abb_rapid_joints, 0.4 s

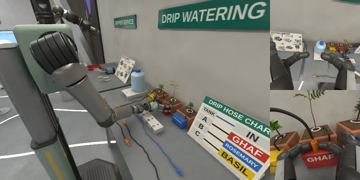R joints 17 -1 -48 56 43 1 121, 694 -41 886, 99 0 -11, -1 -99 -13, 15, tips 0 -18 129, 23 78 145, 0 14 130, -23 79 145. L joints 91 127 -39 142 -64 19 -145, 364 458 1400, 85 -1 -53, 0 -100 2, 28, tips 0 24 129, 23 -102 129, 0 -22 131, -23 -102 129. Torso joints 861. Base. Camera 115 -714 1452, 38 80 -46, 90 -44 -3
T_ROB_R: MoveAbsJ [17.3,-1.2,-48.2,55.5,43.5,1.0,121.5], vmax, fine, tool0;
T_ROB_R: g_MoveTo 14.9;
T_ROB_R: Set_thumb [0.0,-18.5,128.8];
T_ROB_R: Set_index [23.0,77.5,144.7];
T_ROB_R: Set_middle [0.0,14.2,130.3];
T_ROB_R: Set_ring [-23.0,79.1,145.0];
T_ROB_L: MoveAbsJ [91.0,127.4,-39.4,142.4,-64.5,18.5,-145.1], vmax, fine, tool0;
T_ROB_L: g_MoveTo 27.8;
T_ROB_L: Set_thumb [0.0,23.6,129.2];
T_ROB_L: Set_index [23.0,-102.3,129.2];
T_ROB_L: Set_middle [0.0,-21.8,130.5];
T_ROB_L: Set_ring [-23.0,-102.3,129.2];
Set_torso [860.9];
Set_base [0.0,0.0,0.0];

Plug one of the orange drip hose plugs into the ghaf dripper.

T_ROB_R: MoveAbsJ [14.2,1.9,-50.8,63.9,46.0,-2.4,119.3], vmax, fine, tool0;
T_ROB_R: g_MoveTo 29.0;
T_ROB_R: Set_thumb [0.0,-24.0,128.8];
T_ROB_R: Set_index [23.0,97.5,133.6];
T_ROB_R: Set_middle [0.0,23.2,129.7];
T_ROB_R: Set_ring [-23.0,95.8,134.8];
T_ROB_L: MoveAbsJ [91.1,127.4,-39.4,142.5,-64.5,18.6,-145.1], vmax, fine, tool0;
T_ROB_L: g_MoveTo 28.0;
T_ROB_L: Set_thumb [0.0,23.8,129.1];
T_ROB_L: Set_index [23.0,-103.1,128.5];
T_ROB_L: Set_middle [0.0,-21.7,130.1];
T_ROB_L: Set_ring [-23.0,-103.1,128.5];
Set_base [-0.2,-0.2,0.0];
